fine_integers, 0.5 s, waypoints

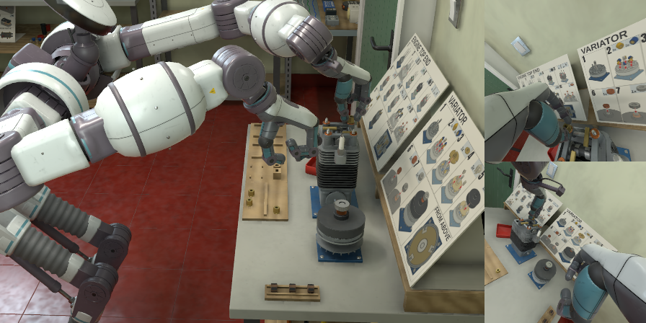R 719 -444 287, 0 0 -100, 94 35 0, 9, tips 24 37 133, 26 79 135, 9 54 93. L 880 -112 243, 5 3 -100, -82 -57 -6, 0, tips 14 -44 153, 32 -69 154, 9 -55 88. Base. Camera 686 -1513 896, -5 87 -49, 100 5 -1
71882,-44354,28662,-17969,-25755,-52,862,2403,3746,13302,2617,7883,13540,877,5415,9266,87987,-11222,24315,-27432,14280,-458,0,1423,-4395,15325,3154,-6932,15425,902,-5461,8750,0,0,0

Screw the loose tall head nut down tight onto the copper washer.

71915,-44336,28648,-17968,-25754,-48,900,2417,3755,13307,2576,7879,13528,877,5418,9232,88056,-11154,24250,-27430,14281,-458,0,663,-4542,15252,3863,-6995,15395,902,-5461,8719,2,1,0
